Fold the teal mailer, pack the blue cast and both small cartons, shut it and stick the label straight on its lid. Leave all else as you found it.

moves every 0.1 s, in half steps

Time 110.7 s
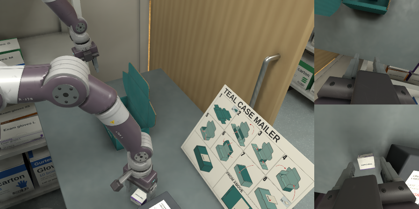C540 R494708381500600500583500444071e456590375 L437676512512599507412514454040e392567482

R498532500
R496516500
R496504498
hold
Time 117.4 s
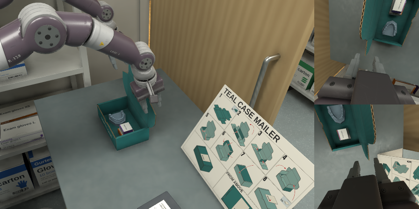C540 R501662438514597520587478544040e441572397 L470660503524597501414522453038e401572477

R512560510 L514558498
R510554510500500498476 L514552498498500498476
R504532506 L506532496
L498512496
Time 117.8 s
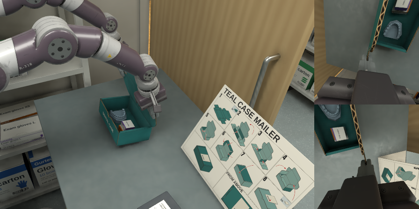C540 R504674440514597519587478545003e445580399 L473672503524597500414521453002e405580478

hold
R494506500502504500500 L498504496500496500500
R474510492506526502500 L478508484496476498500
R452512481510548504500 L458510471492452494500
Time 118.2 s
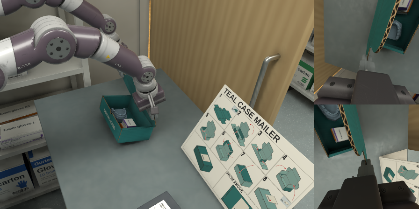C540 R502675439516597520590477537002e443578399 L471672502526597501419522446002e404578477

R446512481512558508500 L454510465490442496500
R456512489510558510500 L466510470488442500500
R468514500510560510500 L482512474486442500500
R476516506510560510500e494490512 L490512476486442498500e502502492
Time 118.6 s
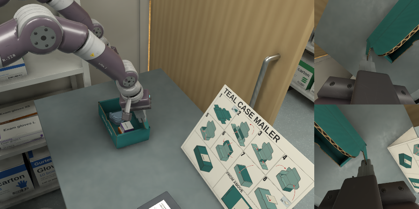C540 R493675436522595521597479492002e438572398 L464673497530595506452520415002e401572474

R476514508512558512500 L490512474486440498500
R474514508512558512500 L490510472486442496500
R474512510514558510500 L492510472484444496500
R474512512516558510500 L496510472482442494500
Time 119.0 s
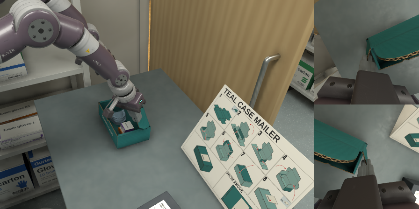C540 R489676438526595520585487449002e436569400 L463674492531594510494513401002e400570470

R478512514518558512500 L498510472482442494500
R478512516520558514500 L500508474480444492500
R480512516522556514500 L502508474476446492500
R480512516522550514500 L502510476476448490500
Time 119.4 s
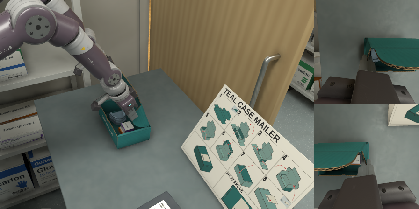C540 R485677442529593522556502417003e433569402 L464675487534593512536498407002e401569467

R482516508520532506500 L494512480486466488500
R484518500514510496500 L488516488496490486500
R488516496512502488500 L486514492502500482500
R488514496512500486500 L488514492504500480500
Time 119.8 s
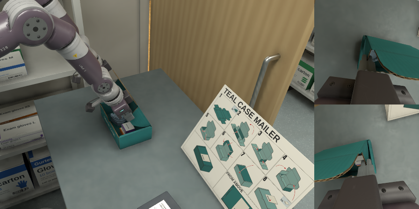C540 R482680442535589528545510411003e431571401 L462678485544589513547490412003e400569466

R488514494514500486500 L488512488502498482500
R484514490514500484500 L488512486504498482500
R486518486512504480500e440564459 L486516486508498478500e504508496
R488520492512506476500e464542484 L488518490510498476500
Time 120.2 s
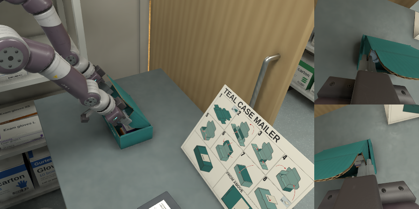C540 R480684441547581535547511412003e417584391 L460681483556581519546489412003e400572464

R486522498514508472500e484526506 L490520494514494474500
R486522502514510472500e494524520 L490520494516490474500
R486524502512512472500 L488520494518488474500
R488520500508512474518e498534530 L490518494518488478500
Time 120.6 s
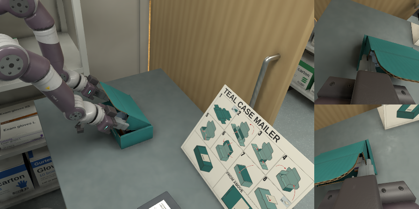C540 R478689440566566537542509410002e415590395 L458687482568566533551491414002e405581460

R490510498504506484500e502518522 L494506494510494486500
hold
hold
R488488492498498498500
